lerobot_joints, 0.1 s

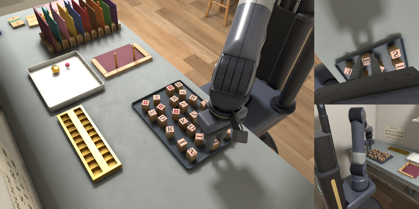R joints -33 13 98 0 69 -51, 363 193 829, 0 0 -100, 99 -12 0, 19. Torso joints 284. Base. Camera 706 423 1390, -39 -55 -74, -82 58 0
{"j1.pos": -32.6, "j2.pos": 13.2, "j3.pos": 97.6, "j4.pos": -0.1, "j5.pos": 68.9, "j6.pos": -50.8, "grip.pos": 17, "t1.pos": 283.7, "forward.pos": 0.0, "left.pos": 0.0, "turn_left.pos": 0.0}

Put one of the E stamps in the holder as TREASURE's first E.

{"j1.pos": -32.5, "j2.pos": 13.0, "j3.pos": 97.4, "j4.pos": -0.1, "j5.pos": 69.3, "j6.pos": -50.8, "grip.pos": 13, "t1.pos": 283.7, "forward.pos": 0.0, "left.pos": 0.0, "turn_left.pos": 0.0}
